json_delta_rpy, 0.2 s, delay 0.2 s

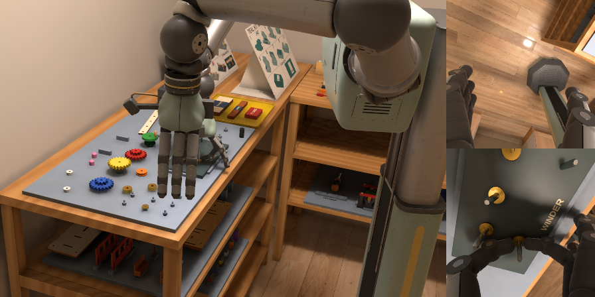R 431 -226 31, -3 0 -100, -99 -15 3, 10, tips 0 -17 129, 23 80 145, 0 11 131, -23 77 145. L 447 392 327, 0 0 -100, 0 -100 0, 126, tips 0 76 145, 23 -74 147, 0 -74 147, -23 -74 147. Base. Camera 387 1302 806, -1 -90 -43, -100 -1 6

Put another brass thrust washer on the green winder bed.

{"right": {"position": {"x": 0.2, "y": 0.1, "z": 0.7}, "grip": 0.00}}
